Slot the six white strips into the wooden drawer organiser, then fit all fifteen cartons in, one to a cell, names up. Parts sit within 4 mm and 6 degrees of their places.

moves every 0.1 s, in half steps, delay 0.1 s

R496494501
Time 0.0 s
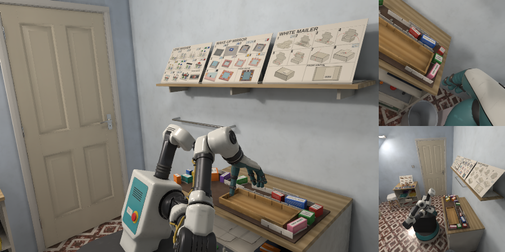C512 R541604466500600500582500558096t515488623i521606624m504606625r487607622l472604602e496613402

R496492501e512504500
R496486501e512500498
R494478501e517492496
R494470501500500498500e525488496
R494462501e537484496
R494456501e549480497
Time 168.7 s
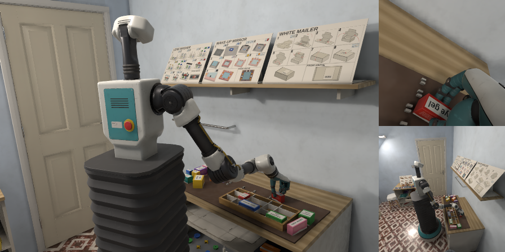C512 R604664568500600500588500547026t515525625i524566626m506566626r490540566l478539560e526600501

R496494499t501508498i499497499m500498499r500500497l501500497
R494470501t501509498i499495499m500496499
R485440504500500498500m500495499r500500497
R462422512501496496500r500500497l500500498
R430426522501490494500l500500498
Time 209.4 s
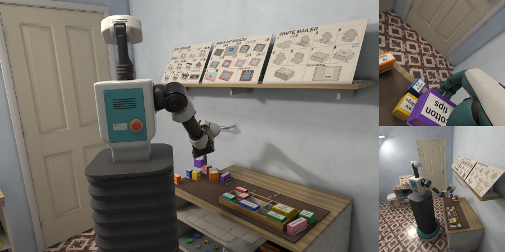C512 R507640654500600501424500565052t515511625i524578625m506578625r490542556l478542551e510592563

hold
hold
hold
hold
hold
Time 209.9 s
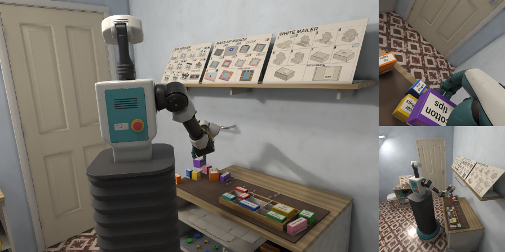C512 R506641654500600500423500564052t515511625i524578625m506578625r490542556l478542551e510592563

Rt499509499r499501500
hold
hold
hold
hold
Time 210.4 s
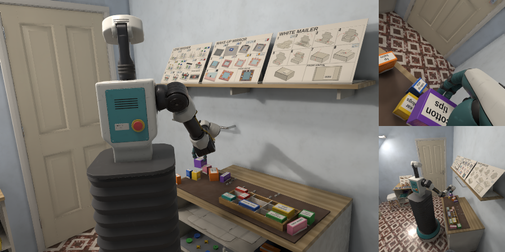C512 R507641654500600500423500564052t514511624i524578625m506579625r489542556l478542551e511592563

R510496477500490500500
R523496455502478500500
R539498431502466500500
R542496421502460500500
R545496416502458500500
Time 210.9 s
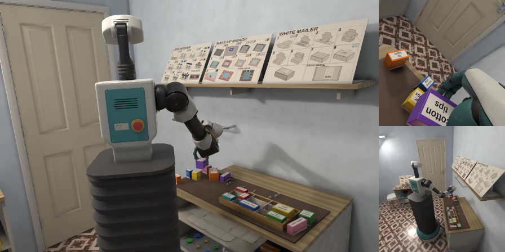C512 R512641646500600501415499552052t514511624i524578625m506579625r489542556l478542551e519592556

R545496414502456502500
R547498414502456502500
R547498414500456502500t502509500
R547500416500456502500
R547498416500456502500
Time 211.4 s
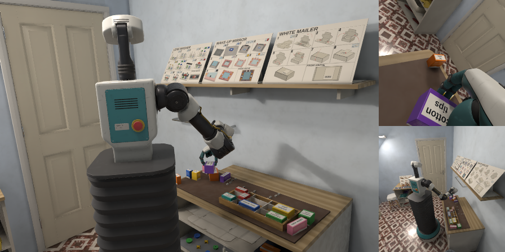C512 R524641624498600503401498516052t515511625i524578625m506579625r489542556l478542551e534587545

R547498416502456502500
R547498414502456502500
R545500414500456502500
R545498416500456502500
R547498416500456502500
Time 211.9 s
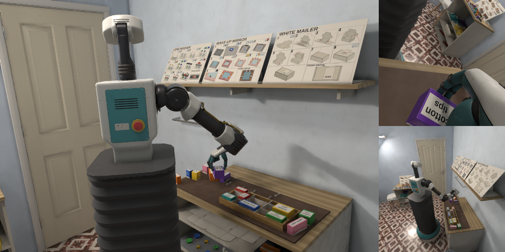C512 R534642606496600503401497484052t515511625i524579625m506579625r489542556l478542551e546579535

R547498416500456502500
R547498418500458502500
R545498418498456502500
R545500420498458502500t499509499m500497500
R542508423498460502500
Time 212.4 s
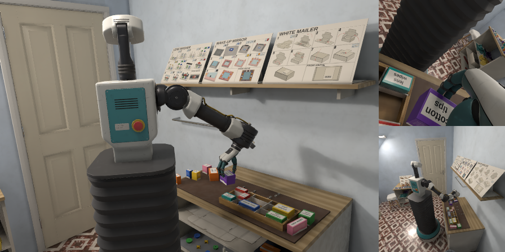C512 R546642585493600502415495448052t515512625i524579625m506579625r489542556l478542551e554570527

R534518438500468502500
R523528457500478502500
R512522477
R503510490498496500500
hold
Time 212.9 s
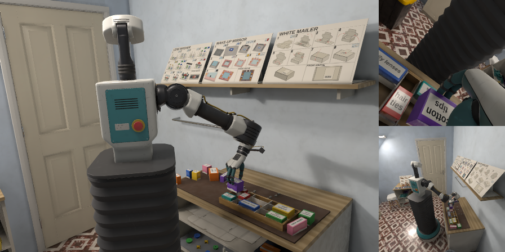C512 R551647575492600500425494434052t514512624i524579626m507579626r489542556l478542551e555569524

Rt502508499m499495499
hold
hold
hold
R498496502
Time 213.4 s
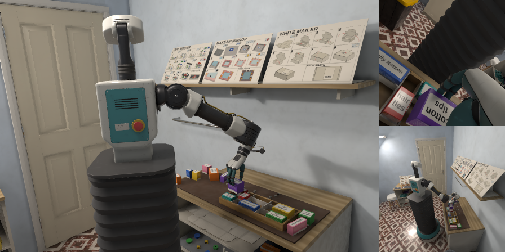C512 R551647575492600500425494434052t515512624i524579626m506579625r489542556l478542551e554570524

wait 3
R496498499t499509499m500496499
R496502499
R496506499
R498508500500498500500
R498510500498498500500
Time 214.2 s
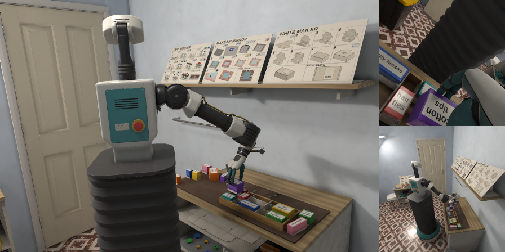C512 R551648576492600500425494434052t514512624i524579626m506579625r489542556l478542551e553571524

R498510500
R496510499
R496508499
R496508497
R498506498
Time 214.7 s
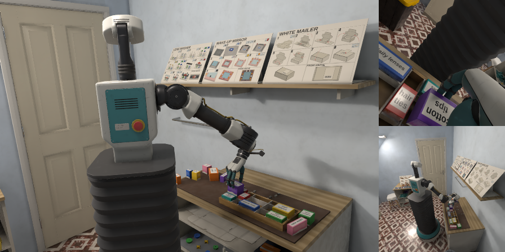C512 R551651575492600499425493434052t514512624i524579626m506579625r489542556l478542551e551575525

R502502498
R502502500499498496500
R496504499499500494500t501508500
R492508501499500492500
R492508501501500492500
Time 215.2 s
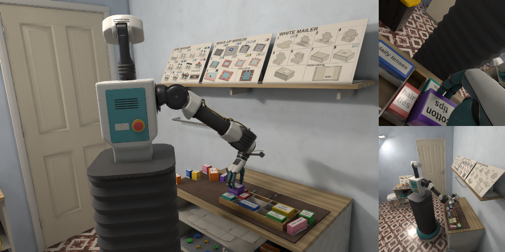C512 R551653575495600498425495434052t514511624i524579626m506579625r489542556l478542551e549577525

R492508501501500492500
R494508501501500492500
R494510499
R496510499
R498510500500500498500
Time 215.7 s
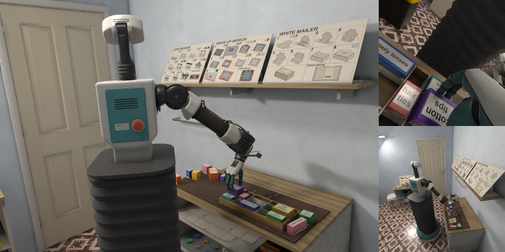C512 R550656575499600499425499433052t515511624i524579626m506579625r489542556l478542551e547580524

R498510500
R498508500
hold
R498498500
hold
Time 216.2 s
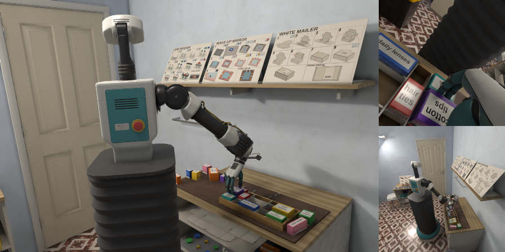C512 R550658575500600499425499433052t515511624i524579626m506579625r489542556l478542551e546581525

hold
Rt500505500i500497500m500498500
R498494500t500501500i500499500m500499500
Rt500498500i500502500m500502500
R498490502t500496500i500504500m500504500
R497474506500506500500t500494500i500509500m500509500r500499502l500499501
R497458510500514500500i500507500m500507500l501498503
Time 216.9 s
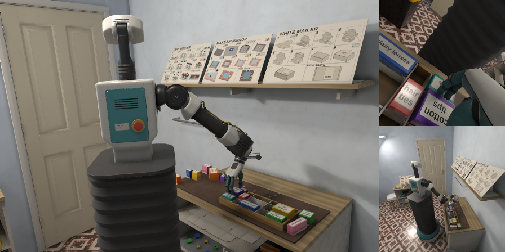C512 R550656576500600499424499435064t515506624i524585626m506585626r490542557l478541552e547580524

R497460518500526500500t500499500r500498506l501498505
R494476525500536500500t500496500i500506500m500506500r500499504l500500504
R495490532500542500500t500489500i500513500m500512500l500500502
R495494534500544500500i500511500r500500502l500500502
R495496534500544500500
